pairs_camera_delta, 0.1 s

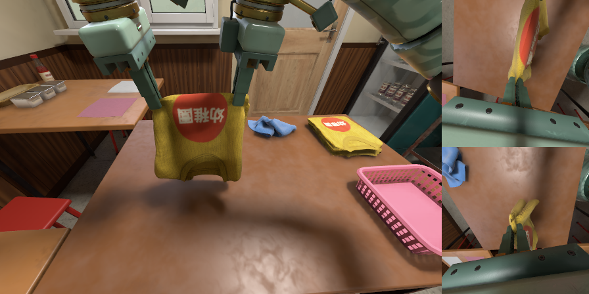R 32 -94 306, -13 67 73, 9 74 -66, 7. L -120 -84 294, 10 66 75, 8 74 -66, 4. Base. Head -6 40. Camera 392, 0 -77 -64

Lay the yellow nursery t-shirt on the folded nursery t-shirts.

R: position x=+3 y=+0 z=+1 rotation rx=-0.1 ry=+0.0 rz=+0.0 grip=-2 | L: position x=+3 y=+0 z=+1 rotation rx=-0.2 ry=-0.1 rz=+0.3 grip=-4 | base forward=+7 left=-33 turn_left=+0.0 | head pan=-0.1 tilt=+0.0
